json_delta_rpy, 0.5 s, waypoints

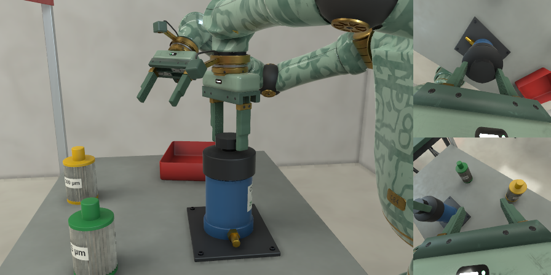R 605 -217 234, 45 57 -69, 79 -62 0, 79. L 477 -30 187, 0 1 -100, 45 -89 -1, 64. Base. Camera 598 661 386, -11 -96 -27, -99 12 -1

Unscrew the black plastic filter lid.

{"right": {"position": {"x": 0.3, "y": 0.0, "z": 0.0}}, "left": {"position": {"x": 0.5, "y": 0.3, "z": -0.4}, "rotation": {"roll": 0.0, "pitch": 0.2, "yaw": 2.2}, "grip": 0.34}}
